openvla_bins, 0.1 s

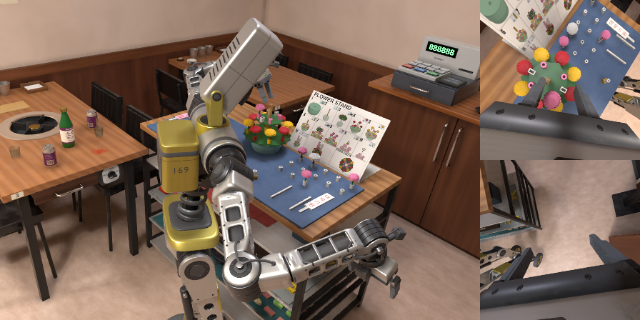R 335 302 1079, 24 65 72, 68 41 -60, 110. L 125 -278 1914, 34 89 32, -42 44 -79, 55. Base. Camera 1000, 7 -86 -51

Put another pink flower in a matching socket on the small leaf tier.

128 128 128 128 128 128 255 141 139 123 129 123 125 128 128 128 128
